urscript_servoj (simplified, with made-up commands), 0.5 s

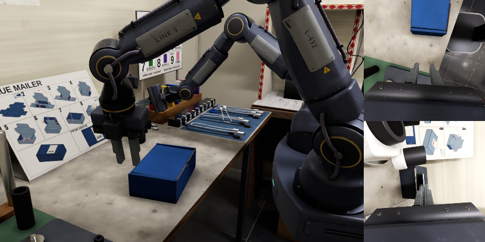R joints 10 53 -12 83 -33 -32 -72, 735 -321 122, 94 7 -33, 34 -7 94, 0. L joints -23 36 -46 87 19 66 -114, 502 258 176, -1 -21 -98, -100 2 1, 26. Torso joints 470. Base. Camera 233 802 469, 25 -91 -33, -96 -27 1
right: servoj([0.1802, 0.9177, -0.2046, 1.4523, -0.5788, -0.5540, -1.2652])
right: rq_move(254)
left: servoj([-0.4091, 0.6251, -0.7972, 1.5116, 0.3233, 1.1511, -1.9952])
left: rq_move(194)
set_torso([0.470])
set_base([0.000, 0.000, 0.0000])

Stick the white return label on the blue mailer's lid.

right: servoj([0.1749, 0.6268, -0.2606, 1.9611, -0.5997, -0.7523, -1.3622])
right: rq_move(255)
left: servoj([-0.4084, 0.6261, -0.7968, 1.5103, 0.3238, 1.1512, -1.9951])
set_base([0.000, 0.000, -0.0001])
